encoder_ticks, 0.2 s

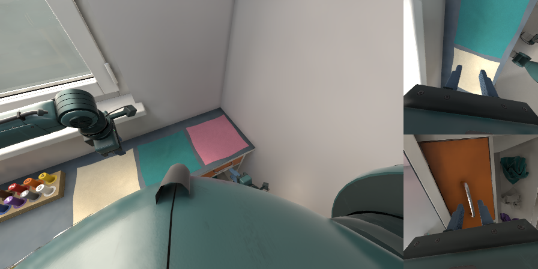R joints -23 22 -19 88 30 2 74, 366 -201 712, 83 29 -47, -44 -16 -88, 32. L joints 75 57 -84 127 65 -90 -1, 402 221 1000, 24 9 -97, -92 -32 -25, 41. Torso joints 477. Base. Head -8 52. Camera 104 -11 1398, 61 -9 -79, -14 -99 0
1789,2301,1832,3054,2393,2073,2884,32,2902,2695,1095,3493,2790,1027,2035,41,477,0,0,2048,1956,2640

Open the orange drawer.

1836,2284,1814,3006,2393,2075,2883,32,2902,2695,1095,3492,2790,1027,2035,41,477,0,0,2048,1956,2640
